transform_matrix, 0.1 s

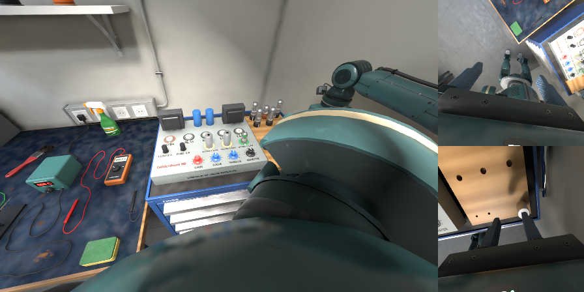R 84 -578 118, 1 0 -100, -64 -77 -1, 43. L 359 142 491, 0 0 -100, 0 -100 0, 110. Base. Head -49 44. Camera 82 -62 458, 46 -54 -70, -76 -65 0
right matrix: 0.772 -0.635 0.006 0.084 -0.635 -0.772 0.002 -0.578 0.004 -0.006 -1.000 0.118; gripper: 0.043
left matrix: 1.000 0.002 0.001 0.359 0.002 -1.000 -0.001 0.142 0.001 0.001 -1.000 0.491; gripper: 0.110
base: 0.000 0.000 0.000
head: -0.863 0.775

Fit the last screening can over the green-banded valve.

right matrix: 0.773 -0.635 0.002 0.064 -0.635 -0.773 -0.002 -0.593 0.003 0.001 -1.000 0.107
left matrix: 1.000 0.002 0.001 0.360 0.002 -1.000 -0.001 0.142 0.001 0.001 -1.000 0.490
head: -0.860 0.774
